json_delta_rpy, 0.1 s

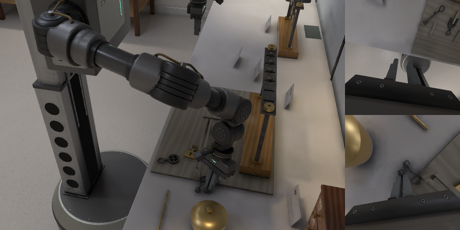R 539 -308 763, -15 -21 -97, -81 59 0, 5. L 375 329 982, 0 0 -100, -1 -100 0, 24. Base. Camera 578 -1038 1647, -17 75 -64, 97 23 1

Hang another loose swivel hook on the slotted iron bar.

{"right": {"grip": 0.02}}
